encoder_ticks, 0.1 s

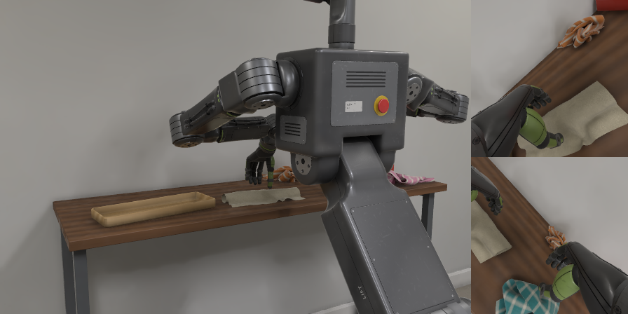R joints 27 75 -32 130 57 -65 36, 407 -282 138, -1 0 -100, 97 26 -1, 40, tips 15 19 124, 21 74 125, 4 74 125, -13 75 122, -28 77 109. L joints 66 16 -91 109 31 -91 90, 424 -26 57, -3 1 -100, -100 5 3, 68, tips 15 -5 124, 21 -88 125, 4 -88 125, -13 -89 121, -28 -89 109. Torso joints 406. Base. Camera -835 729 376, 88 -45 -16, -46 -89 0
2355,2901,1689,3533,2696,1308,2456,40,15,19,124,21,74,125,4,74,125,-13,75,122,-28,77,109,2804,2229,1016,3293,2403,1008,3068,68,15,-5,124,21,-88,125,4,-88,125,-13,-89,121,-28,-89,109,406,0,0,2048

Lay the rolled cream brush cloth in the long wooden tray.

2356,2901,1689,3532,2696,1308,2456,40,15,19,124,21,75,125,4,74,125,-13,75,122,-28,77,109,2798,2228,1012,3286,2395,1015,3069,74,15,-2,124,21,-91,125,4,-91,125,-13,-92,121,-28,-93,108,406,0,0,2048
